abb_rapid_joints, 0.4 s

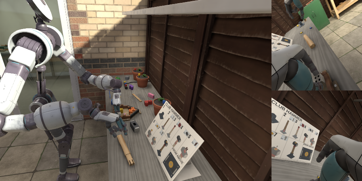R joints -18 46 17 121 -4 -54 58, 518 -599 949, 37 -28 -88, 76 -46 47, 36, tips 22 19 153, 22 96 155, 8 54 93. L joints 40 13 -53 93 56 -68 -37, 534 -179 822, 2 -5 -100, -3 100 -5, 9, tips 21 -37 153, 24 -77 155, 9 -55 79. Torso joints 561. Base. Camera 453 -1340 1571, 19 89 -42, 98 -20 2
T_ROB_R: MoveAbsJ [-17.8,46.4,16.5,120.7,-3.6,-53.8,58.0], vmax, fine, tool0;
T_ROB_R: g_MoveTo 35.5;
T_ROB_R: Set_thumb [21.6,19.5,153.1];
T_ROB_R: Set_index [21.8,96.3,155.0];
T_ROB_R: Set_middle [8.4,54.4,92.8];
T_ROB_L: MoveAbsJ [39.9,13.1,-53.3,92.8,55.6,-67.8,-37.2], vmax, fine, tool0;
T_ROB_L: g_MoveTo 8.8;
T_ROB_L: Set_thumb [21.5,-37.0,152.7];
T_ROB_L: Set_index [23.5,-77.1,154.5];
T_ROB_L: Set_middle [8.9,-55.3,78.6];
Set_torso [561.2];
Set_base [0.0,0.0,0.0];

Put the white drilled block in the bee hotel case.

T_ROB_R: g_MoveTo 35.9;
T_ROB_R: Set_thumb [21.7,19.1,153.2];
T_ROB_R: Set_middle [8.4,54.5,93.0];
T_ROB_L: MoveAbsJ [39.8,13.1,-53.4,92.5,55.6,-67.6,-37.5], vmax, fine, tool0;
T_ROB_L: g_MoveTo 0.0;
T_ROB_L: Set_thumb [22.7,-48.8,149.7];
T_ROB_L: Set_index [25.8,-66.3,151.5];
T_ROB_L: Set_middle [8.9,-55.4,78.5];
Set_base [-0.1,0.0,0.0];
